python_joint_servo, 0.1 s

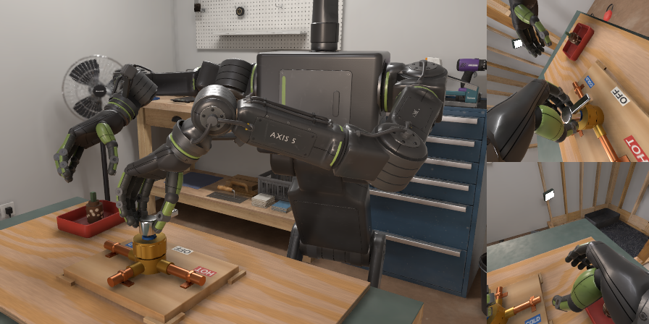R joints 129 94 -127 137 43 -66 119, 441 -350 163, 51 39 -77, 61 -79 1, 66, tips 15 6 124, 21 88 126, 4 87 125, -13 88 122, -27 90 109. L joints 74 -1 -64 71 76 -68 -46, 511 -166 113, 31 -8 -95, 23 97 0, 25, tips 15 -28 124, 21 -69 125, 4 -67 126, -12 -63 122, -28 -65 109. Torso joints 423. Base. Camera 1094 258 405, -89 -39 -26, -40 92 -1
right.servo_j([2.243, 1.643, -2.209, 2.396, 0.756, -1.148, 2.080])
right.gripper.move(0.066)
right.move_thumb(0.015, 0.006, 0.124)
right.move_index(0.021, 0.088, 0.126)
right.move_middle(0.004, 0.087, 0.125)
right.move_ring(-0.013, 0.088, 0.122)
right.move_little(-0.027, 0.090, 0.109)
left.servo_j([1.286, -0.020, -1.116, 1.235, 1.329, -1.195, -0.797])
left.gripper.move(0.025)
left.move_thumb(0.015, -0.028, 0.124)
left.move_index(0.021, -0.069, 0.125)
left.move_middle(0.004, -0.067, 0.126)
left.move_ring(-0.012, -0.063, 0.122)
left.move_little(-0.028, -0.065, 0.109)
torso.move(0.423)
base.move(0.000, 0.000, 0.000)

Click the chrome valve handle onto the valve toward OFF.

right.gripper.move(0.067)
right.move_thumb(0.015, 0.005, 0.124)
right.move_middle(0.004, 0.088, 0.126)
left.servo_j([1.288, -0.020, -1.119, 1.241, 1.318, -1.192, -0.773])
left.gripper.move(0.011)
left.move_thumb(0.015, -0.030, 0.124)
left.move_index(0.021, -0.068, 0.125)
